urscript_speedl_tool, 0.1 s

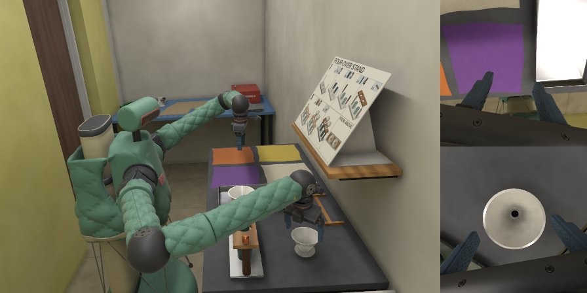R 254 705 914, 11 99 13, 75 0 -66, 110. L 72 585 1444, 0 100 0, -28 0 -96, 61. Base. Camera 1626, -2 38 93, 100 6 0

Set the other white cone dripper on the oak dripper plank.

speedl(in_tool([0.003, 0.005, 0.009, 0.00, 0.00, 0.00]), a=5) # right
rq_move(1) # right
speedl(in_tool([0.000, 0.000, 0.000, 0.00, 0.00, 0.00]), a=5) # left
rq_move(113) # left
set_base([0.000, 0.000, 0.00])
